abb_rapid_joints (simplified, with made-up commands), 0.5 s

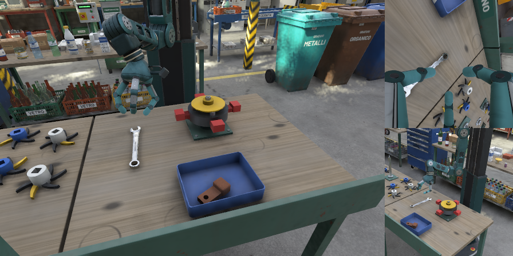R joints 17 -5 118 26 -113 32, 419 -39 150, 57 -6 -82, 56 -70 44, 61, tips 0 -38 144, 34 19 145, -34 20 145. Torso joints 811. Base. Camera 977 187 478, -82 -7 -57, -7 100 -3
MoveAbsJ [16.7,-5.3,118.1,26.3,-113.0,31.8], v10, fine, tool0;
g_MoveTo 60.6;
Set_thumb [0.0,-37.9,144.4];
Set_index [33.7,19.5,144.9];
Set_middle [-33.8,19.5,144.7];
Set_torso [810.8];
Set_base [0.0,0.0,0.0];

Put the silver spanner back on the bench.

Stop;
